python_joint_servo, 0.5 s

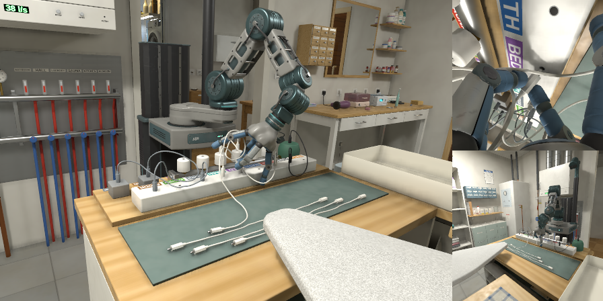R joints -34 19 31 121 37 52 26, 435 8 871, -34 -48 -81, 81 -59 0, 8, tips 0 -13 157, 98 0 155, 0 14 157, -97 0 156. Torso joints 587. Base. Camera 1179 -541 1180, -80 53 -28, 54 84 4
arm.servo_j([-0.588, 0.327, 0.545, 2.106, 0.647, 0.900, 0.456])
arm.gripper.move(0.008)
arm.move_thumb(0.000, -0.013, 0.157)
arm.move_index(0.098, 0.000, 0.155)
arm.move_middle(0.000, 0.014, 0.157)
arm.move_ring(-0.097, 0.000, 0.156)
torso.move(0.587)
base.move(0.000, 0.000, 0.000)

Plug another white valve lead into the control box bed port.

arm.servo_j([-0.591, 0.333, 0.544, 2.104, 0.625, 0.892, 0.470])
arm.gripper.move(0.000)
arm.move_thumb(0.000, -0.005, 0.153)
arm.move_index(0.098, 0.000, 0.156)
arm.move_middle(0.000, 0.001, 0.150)
arm.move_ring(-0.098, 0.000, 0.155)
